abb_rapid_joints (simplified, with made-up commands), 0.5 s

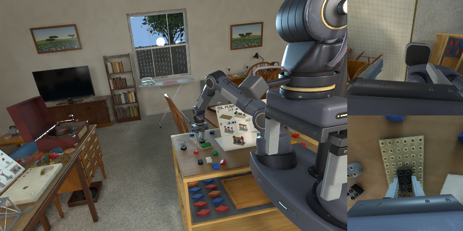R joints 55 45 -23 75 13 43 3, 247 -677 34, 0 -1 -100, -98 -18 0, 30. L joints -1 -2 9 88 -19 97 8, 352 273 462, 0 0 -100, 0 -100 0, 110. Torso joints 577. Base. Camera 573 503 661, -12 -94 -33, -98 16 -11
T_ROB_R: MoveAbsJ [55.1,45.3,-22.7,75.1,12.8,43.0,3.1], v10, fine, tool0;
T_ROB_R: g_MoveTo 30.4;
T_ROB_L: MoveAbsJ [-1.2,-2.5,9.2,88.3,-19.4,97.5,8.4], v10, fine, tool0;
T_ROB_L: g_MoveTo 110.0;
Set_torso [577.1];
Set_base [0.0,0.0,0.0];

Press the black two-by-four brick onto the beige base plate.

T_ROB_R: MoveAbsJ [55.0,44.9,-22.8,75.5,12.7,42.9,3.1], v10, fine, tool0;
T_ROB_R: g_MoveTo 48.4;
T_ROB_L: MoveAbsJ [-1.3,-2.4,9.2,88.1,-19.5,97.6,8.4], v10, fine, tool0;
Set_base [0.0,-0.1,0.0];
